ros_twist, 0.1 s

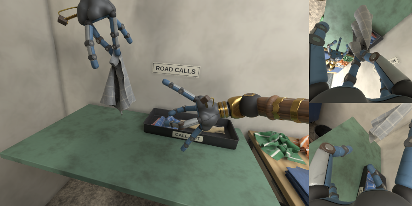R 509 -131 211, -1 94 -34, 100 1 0, 69, tips 0 -45 179, 146 0 157, 0 44 179, -146 0 158. L 508 106 450, 30 -30 -91, 21 95 -24, 0, tips 0 11 182, 115 0 177, 1 -8 183, -115 0 177. Base. Camera -42 -196 485, 90 22 -36, 26 -96 6

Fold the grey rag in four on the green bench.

right_twist: {linear: {x: 0.000, y: 0.000, z: 0.000}, angular: {x: 0.00, y: 0.00, z: 0.00}}
right_gripper: {position: 0.069}
right_thumb: {thumb_x: 0.000, thumb_y: 0.000, thumb_z: 0.000}
right_index: {index_x: 0.000, index_y: 0.000, index_z: 0.000}
right_middle: {middle_x: 0.000, middle_y: 0.000, middle_z: 0.000}
right_ring: {ring_x: 0.000, ring_y: 0.000, ring_z: 0.000}
left_twist: {linear: {x: 0.000, y: 0.000, z: 0.000}, angular: {x: 0.00, y: 0.00, z: 0.00}}
left_gripper: {position: 0.000}
left_thumb: {thumb_x: 0.000, thumb_y: 0.000, thumb_z: 0.000}
left_index: {index_x: 0.000, index_y: 0.000, index_z: 0.000}
left_middle: {middle_x: 0.000, middle_y: 0.000, middle_z: 0.000}
left_ring: {ring_x: 0.000, ring_y: 0.000, ring_z: 0.000}
cmd_vel: {linear: {x: 0.000, y: 0.000}, angular: {z: 0.00}}
